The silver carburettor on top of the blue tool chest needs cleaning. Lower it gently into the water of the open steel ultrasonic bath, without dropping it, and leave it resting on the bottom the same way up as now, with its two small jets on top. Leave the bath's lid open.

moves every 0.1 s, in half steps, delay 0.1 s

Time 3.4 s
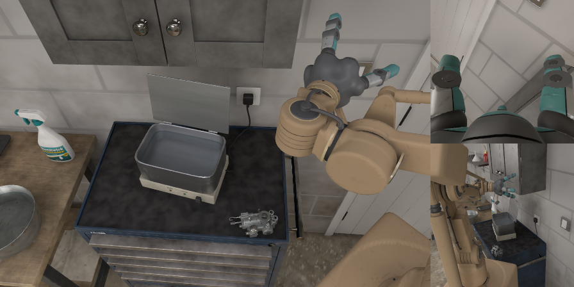C552 R559599380556507582417507556133t500420620i570540620m430540620e614565275

hold
R500504500
R500516500e500516500
R500532500e500534500
R500546500e500546500
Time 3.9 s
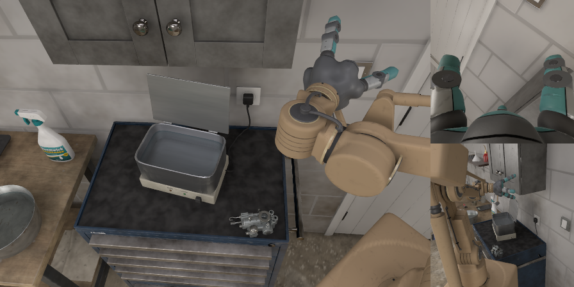C552 R559601380556507582417507556133t500420620i570540620m430540620e613566275

R500554500e496544502
R500552500e496542502
R500544500e500542500
R500540500e500542500
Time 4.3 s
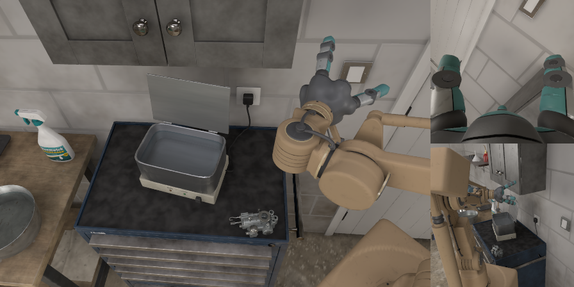C552 R559612380556507582417507556133t500420620i570540620m430540620e613575276

R502540500e500542500
R500540500e502542500
R500540500e502542500
R500532500e502544498
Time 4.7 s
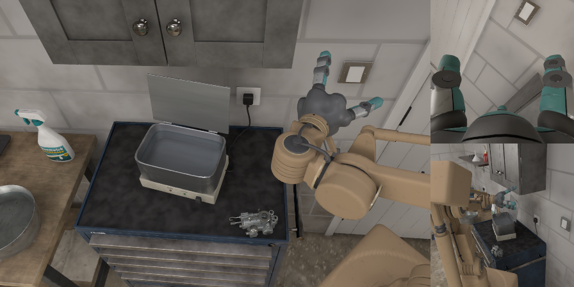C552 R559620380556507582417507556133t500420620i570540620m430540620e613584276

R500520500e504534498
hold
hold
hold
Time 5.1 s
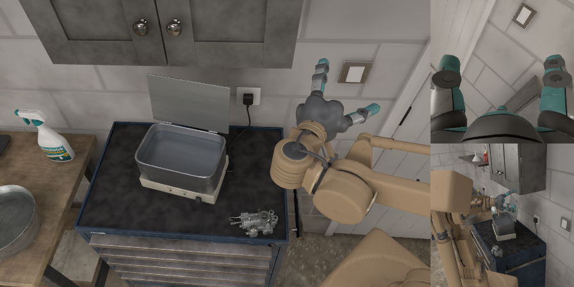C552 R560624380556507582417507556133t500420620i570540620m430540620e614591275

hold
R500502500
R496510498496498504500t500504500i497498500m503498500
R488520497493498509500t500507500i494496500m506496500
R481532494487496515500t500510500i491495500m509495500
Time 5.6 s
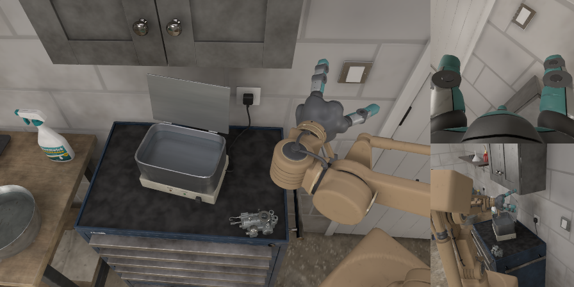C552 R559625380556508583417506556133t500421620i569540620m431540620e614590275

R475542492482494520500t500511499i491495499m509495499
R471550491476494526500t500511499i491495499m509495499
R471556491475494529500t500508500
R469556491473494531500t500505501i493496501m507496501
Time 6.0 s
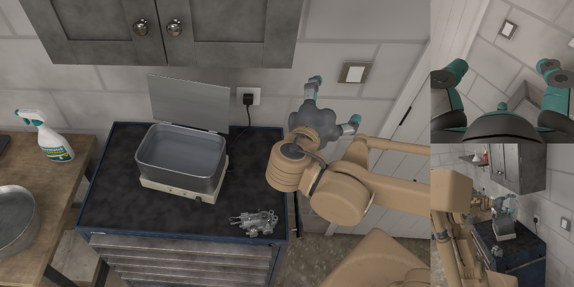C552 R554633378551525582415501552113t500433620i558533620m442533620e613590276

R471554489473494531500t500501500i499500500m501500500
R473552489473494531500t500502500i498499500m502499500
R475552488473494531500t500507500i492495500m508495500
R475550488471496531500t500501500i499500500m501500500
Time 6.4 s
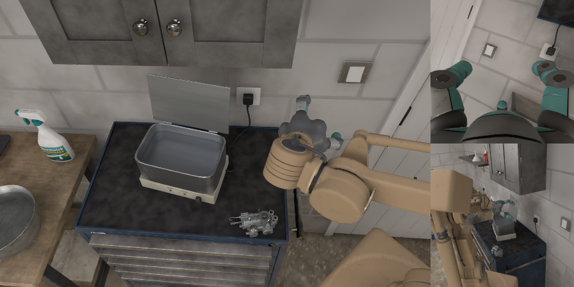C552 R548644376540550577413492550104t500438620i554531620m446531620e614590276

R475548488471496529500t500503500i496498500m504498500
R475548488471496529500t500498500i502501500m498501500
R477548488471496529500
R477548488471498529500
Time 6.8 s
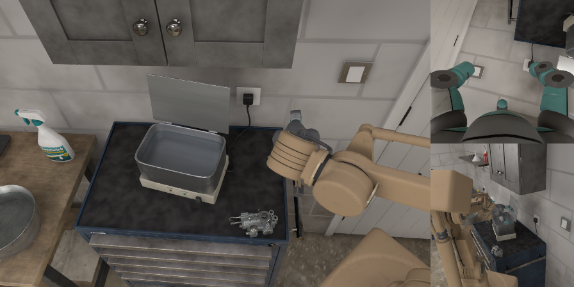C552 R543655373525571566415484550096t500441620i550529620m450529620e613590275

R477548488471498529500
R477548488468498527500
R479546488468498527500
R477546488468500527500
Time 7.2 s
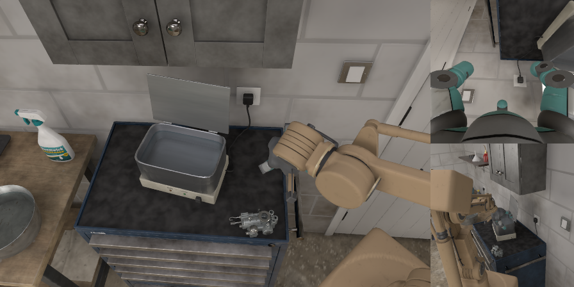C552 R538665371508587549418478553099t500440620i552530620m448530620e611590275

R477548486468500527500
R479550486468500525500
R479550486468498525500
R479550486466498523500
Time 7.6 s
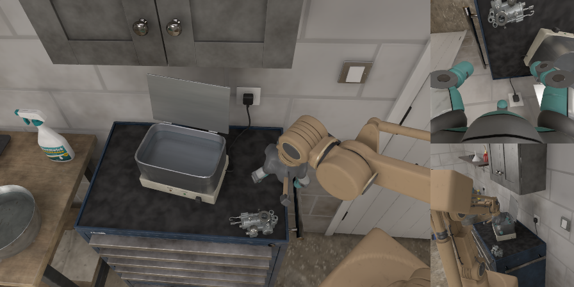C552 R533675368491595529422475558099t500440620i552530620m448530620e607589277

R479552486466500523500
R479554486466500523500
R479556486466500523500
R478558484464500522500
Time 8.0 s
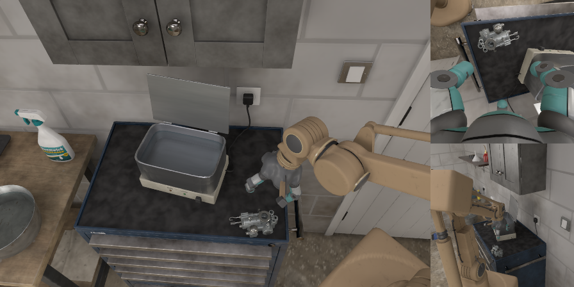C552 R528686365474596506426476564099t500440620i552530620m448530620e600589285

R478560484466500519500
R481556486470498519500
R485550485473498515500
R491538489479500510500
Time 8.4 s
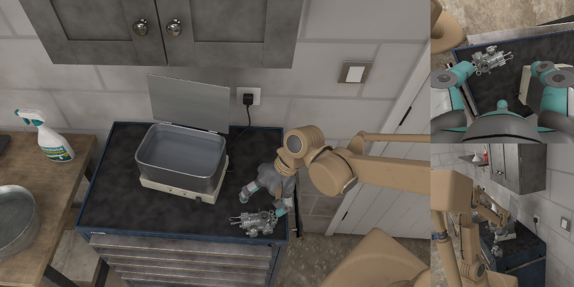C552 R524698361460590484429481568099t500440620i552530620m448530620e591590299

R495528492487500507500
R498516496492500505500
hold
R500502500
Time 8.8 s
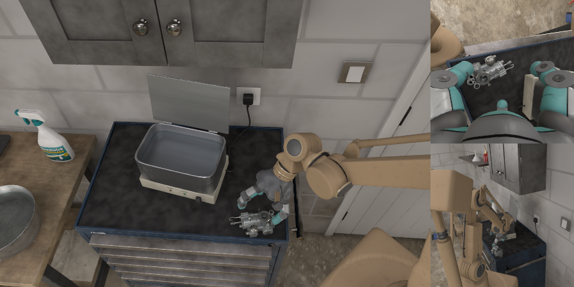C552 R522705360455585474430484570099t500440620i552530620m448530620e586592307

hold
hold
hold
R498520496
R493542495
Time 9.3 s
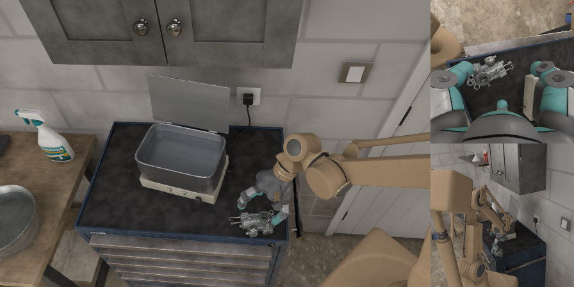C552 R522705360455585474430485570099t500440620i552530620m448530620e586592308

R489554495
R489554495
R489558493
R487560491
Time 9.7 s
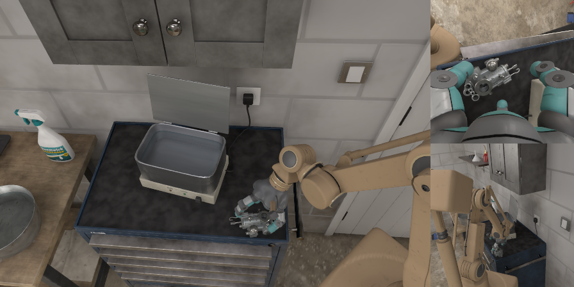C552 R520716358455585474431484570099t500440620i552530620m448530620e580596316

R485554493
R489542493
R493526495
R498516496
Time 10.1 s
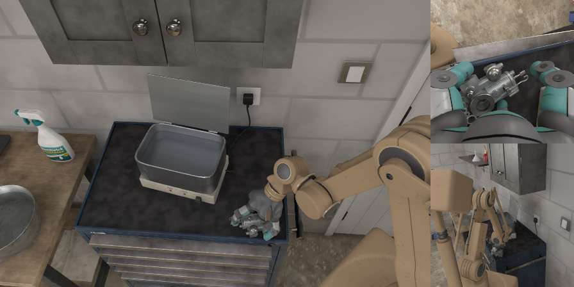C552 R518727357455585474431484570099t500440620i552530620m448530620e573601324

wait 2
Rm499501500
Rm498501500
R500502500t500501500i499500500m501499500
R498504502t500504500i496498500m504498500
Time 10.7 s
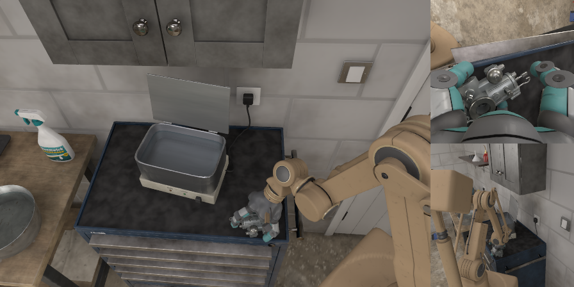C552 R518728357455586475430484570099t500440620i552530620m449530620e572602326

R498506502t500508500i493496500m507496500
R498508502t500511500i491495500m510494500
R498510502498500500500t500512500i490494500m511494500
Rt500512500i490494500m510494500
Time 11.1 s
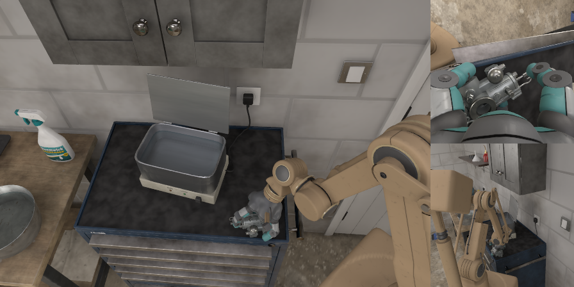C552 R518728357456586473430486570086t500444620i545526620m456526620e572603326

R497508506t500512500i490494500m510494500
Rt500506500m501500500
Rt500505498i493496497m507496498
Rt500512496i487493493m515491494
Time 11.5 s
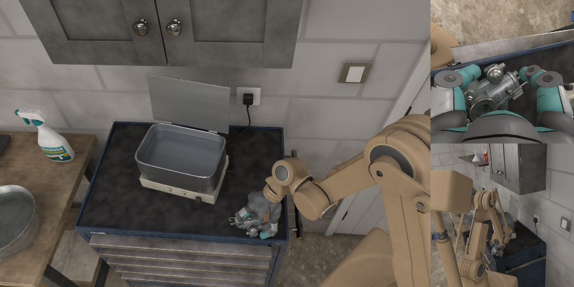C552 R518729357455586474430485570069t500451620i535520620m461522620e571604327

Rt500517494i483490490m522488490
hold
Rt500518495i489494495m523487489
R500500500i492496497
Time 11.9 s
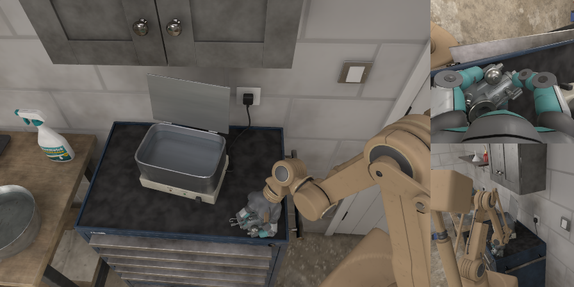C552 R517729357455585474430485570056t500456618i525514614m463521619e571604327

R500492500t500516496i493496498
R500482500i492495496
R500466500500502500500
R500448502500504500500
